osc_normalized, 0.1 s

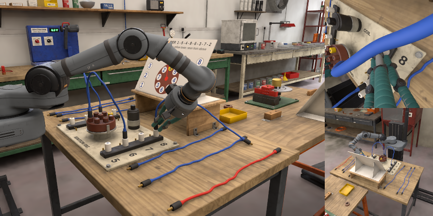R 537 -183 82, -5 71 -70, 90 -26 -34, 20. Base. Camera -46 -970 446, 58 76 -29, 79 -61 -1

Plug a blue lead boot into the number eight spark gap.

[0.000, 0.000, -0.008, 0.000, 0.000, 0.000, 1.00, 0.000, 0.000, 0.000]
